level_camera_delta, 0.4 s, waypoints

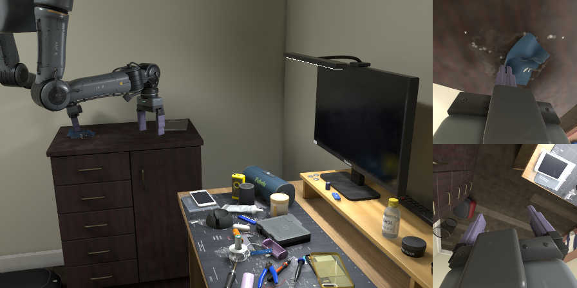R -248 402 1563, 0 100 0, 73 0 -68, 94. L -702 532 2092, 13 99 5, 40 0 -91, 2. Base. Camera 550, 0 28 96, 100 2 0

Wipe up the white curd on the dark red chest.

R500500500 L498495530500500500498
